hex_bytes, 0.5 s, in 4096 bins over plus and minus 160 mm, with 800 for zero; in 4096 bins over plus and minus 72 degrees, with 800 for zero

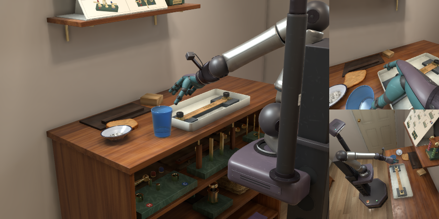R 26 506 1548, -65 76 -2, -10 -6 99, 96, tips 15 -12 123, 24 104 125, 6 106 126, -10 40 66, -21 39 59. Base. Camera 642, -1 34 94, 100 3 0

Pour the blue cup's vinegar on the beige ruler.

8548928B7937890710000800800800800800800800800800800800800800800800800800800
